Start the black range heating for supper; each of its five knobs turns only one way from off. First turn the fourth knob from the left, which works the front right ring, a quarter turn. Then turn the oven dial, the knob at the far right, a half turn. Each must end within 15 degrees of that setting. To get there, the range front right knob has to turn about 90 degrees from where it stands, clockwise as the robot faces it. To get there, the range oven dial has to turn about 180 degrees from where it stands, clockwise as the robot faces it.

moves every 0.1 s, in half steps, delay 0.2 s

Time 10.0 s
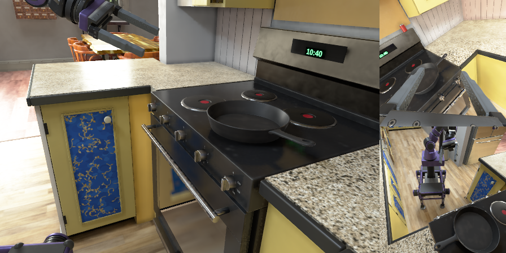C524 R479520402592539491474540412080e334480411

hold
R503504503499498499500
R507512510
R519528518496494496500
R528546529493488490500
R533564532490484488500e552488486
R534578537488482486500e564498497
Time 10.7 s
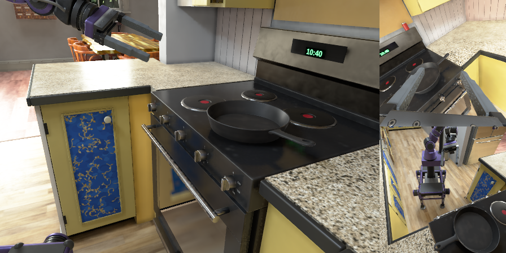C524 R483526406593535494480538410080e339478409

R529590536488480486500e574504504
R523592528490482485500e575516513
R519594524490480485500e576532530
R518598519488480486500e575550546
R513598515488480486500e572566555
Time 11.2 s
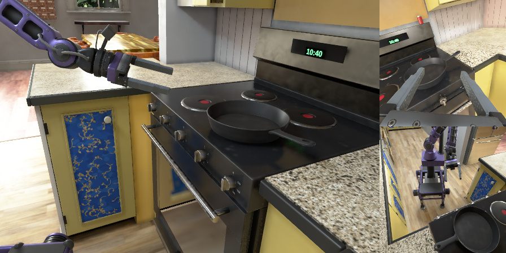C524 R490549415597522508501529404080e358482413

R512600514488480486500e571582559
R510596510488480486500e563604570
R509596508487480485500e556624572
R510600510487480485500e560628556
R512598508488480486500e560624535
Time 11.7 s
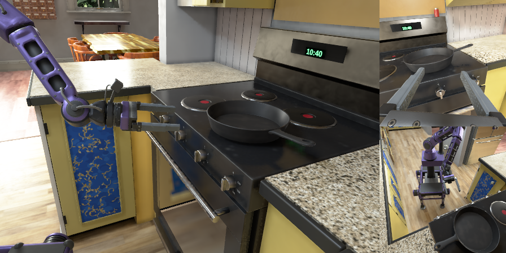C524 R493574418597512523520519404080e373500427

R514592508490482485500e557618521
R517588511490482488500e557604504
R521570509491486489500e552580491
R523552511493488490500e537560491
R522534512494492495500e525546491
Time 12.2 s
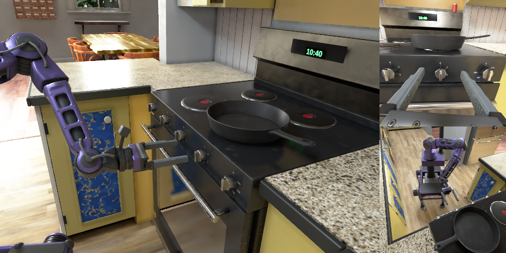C524 R497601420592502539539504408080e392537435

R517518508497494497500
R510506507
hold
hold
R501498499499500499494
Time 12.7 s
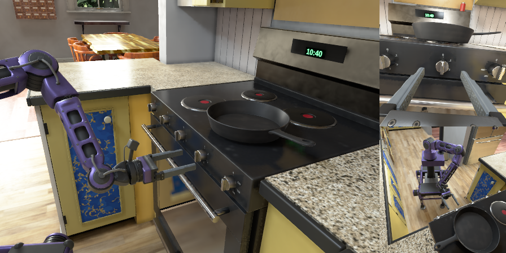C524 R501606422590500544544501410080e395544434

R510498504
R517500511500500500485
R527500515
R534498519500500500491e510500493
R536498517e511498491
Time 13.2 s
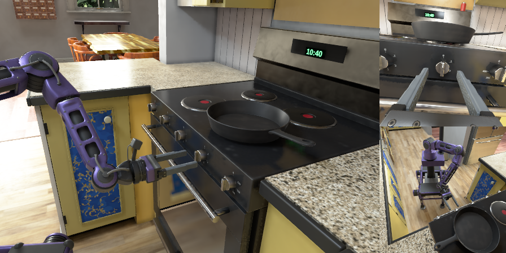C524 R505605424590500544544500410062e396545434

R532500516500500500497e510500493
R523500511
R513500507
hold
hold
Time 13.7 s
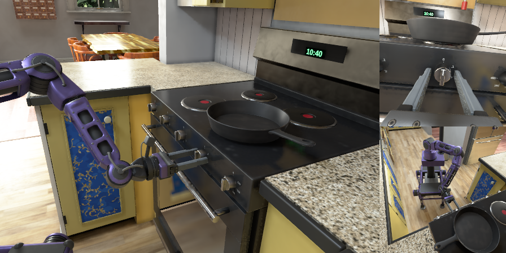C524 R512605428590500544544500410050e399545432

R500500500500500500460
R500500500500500500460
R500500500500500500463
hold
hold
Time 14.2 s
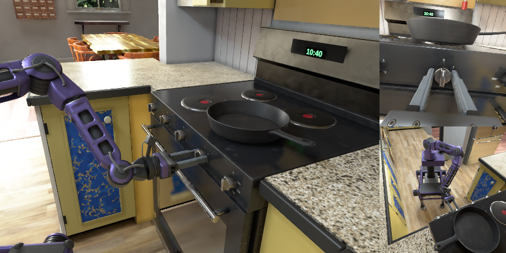C524 R512605428590500543543500410037e399545432

hold
R500500500511500505500
R500502500526500513500
R500502500549500524500e525466474
R501502499569500535500
R500502500577498537500e519480480
R500502500579498539500e504496496
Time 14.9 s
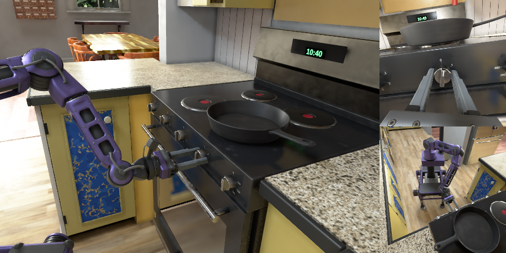C524 R512605428590500543540538417037e403539427

R500502500579498539500e501500499
R500500500582498539500e500502500
R500500500582498539500e500502500
R500500500576498536500e500502500
R500500500557498527500
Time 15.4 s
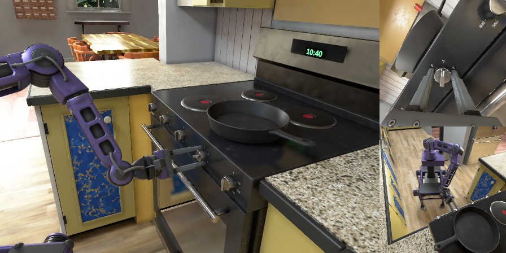C524 R512605428590500543514594470037e403539426

R500500500536498517500e500500500
R500500500517498508500
hold
hold
R500500500500500500528
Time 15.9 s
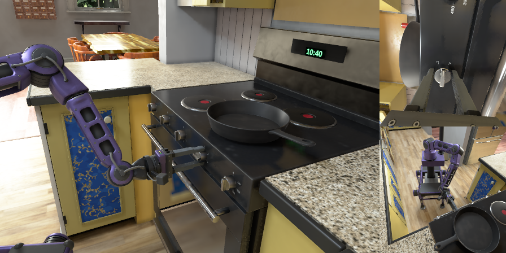C524 R512605428590500543500600500037e403539426

hold
hold
hold
R499500499
R491500495
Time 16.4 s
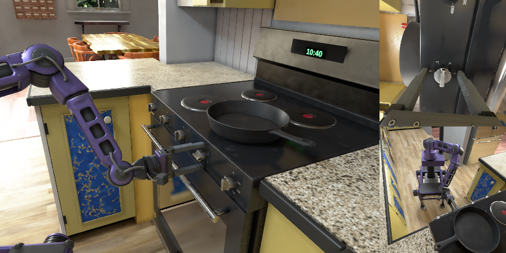C524 R512605428590500543500600500065e403539426

R484500485
R483500462
R488500439e518502484
R502500422e533510471
R519500413e540516464
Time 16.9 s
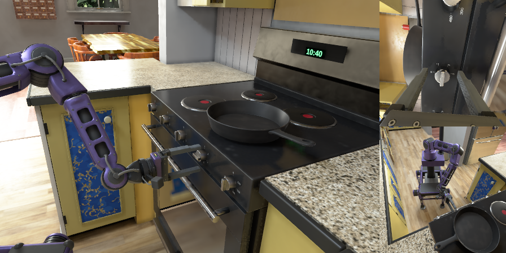C524 R509605422590500543500600500065e403538426

R533500413e544522456
R543500417e547520448
R550500429
R554500443
R550500465
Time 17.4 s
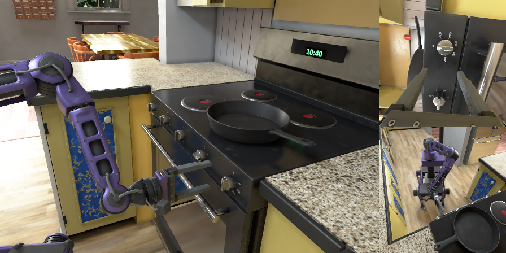C524 R517605399590500543500600500065e414542416

R545500482500500500500
R531498496
R518500501
R509500503
hold
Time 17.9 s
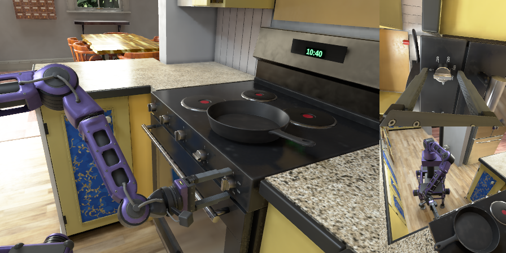C524 R529605393590500544500600500065e420547407

hold
R500500500500500500460
R500500500500500500460e503492494
R500500500500500500460e503492494
R500498500500500500460e500498500
R500500503500500500463
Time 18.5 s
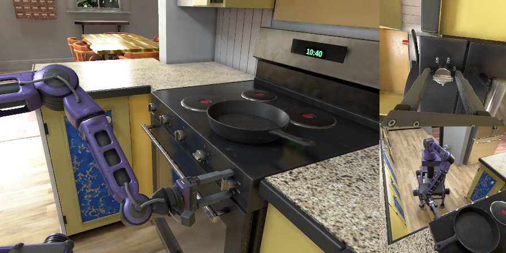C524 R529605393590500543500600500041e421547407

hold
hold
hold
R500500503511500505500
R499500501529500513500
R499500501553500525500e505486489
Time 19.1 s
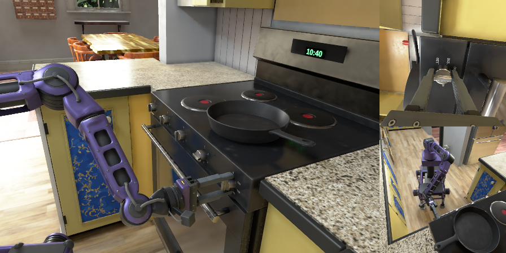C524 R529605393590500543498600503037e421546406

R499500501575498535500e503496494
R499500501585498542500e503496494
R499498501587498541500e501494496
R500498500586498540500e500502500
R500498500587498541500e499506504
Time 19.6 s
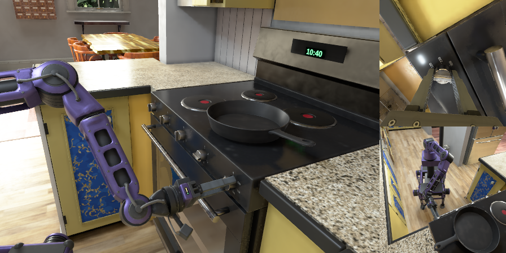C524 R529606393590500543470571563037e422544404

R500498500587498541500e499500501
R500498500587498541500e500502500
R501498499586498540500e503498494
R501498499586498540500e504498493
R501498499586498540500e501496496
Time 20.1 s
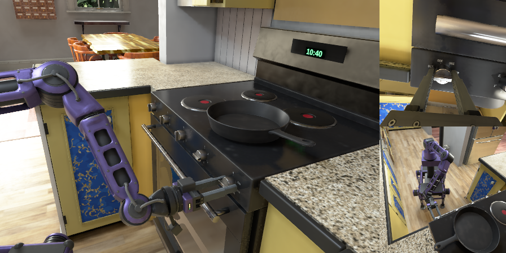C524 R529606393590500543458488590037e422545405

R501498499587498541500e500502500
R503498497587498541500e501504499
R503498497587498541500e503498494
R501498496587498539500e503500494
R501498496583500537500e501504499
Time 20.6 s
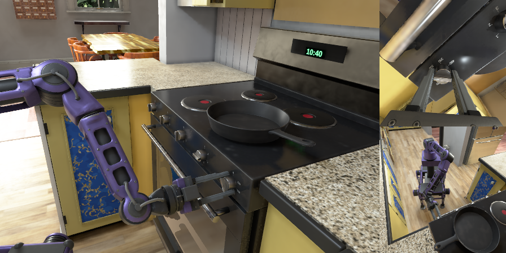C524 R529606393590501543478415548037e421544405

R501500496562500528500e504506496
R501500496540500516500e504502493
R503500494520500508500
hold
hold
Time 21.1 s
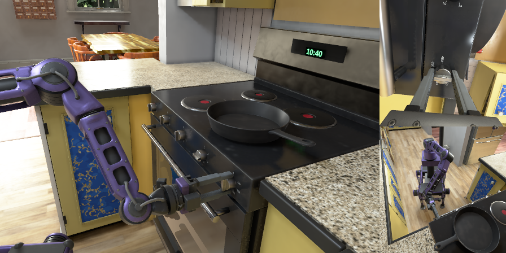C524 R529605393590501543501400500037e422543404

R501500496500500497528
hold
hold
hold
R499502499500500500515
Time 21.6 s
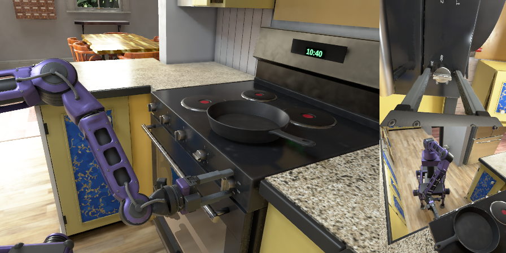C524 R529605393590500544500400500065e422544404

R489502495
R474504487
R447496475
R424490464
R417484460
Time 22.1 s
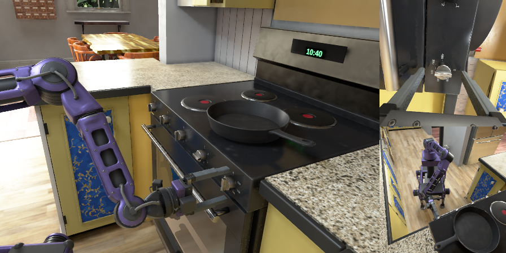C524 R523605390590500544500400500080e421542405

R420480460
R440480471
R463488481
R486494492
R497498497
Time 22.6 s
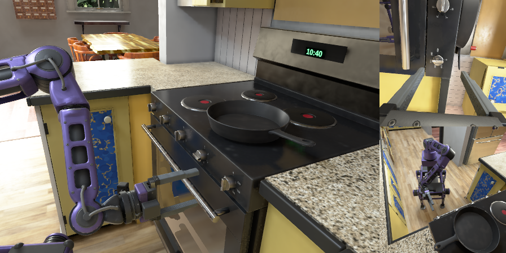C524 R505601381590500544500400500080e419536407

hold
hold
R500500500
hold
hold
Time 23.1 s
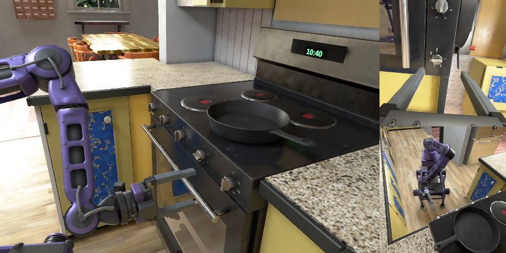C524 R504600381590500544500400500080e419536406

hold
hold
hold
hold
hold
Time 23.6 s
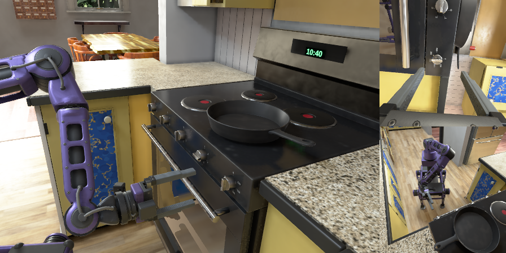C524 R504600381590500544500400500080e419536406

done
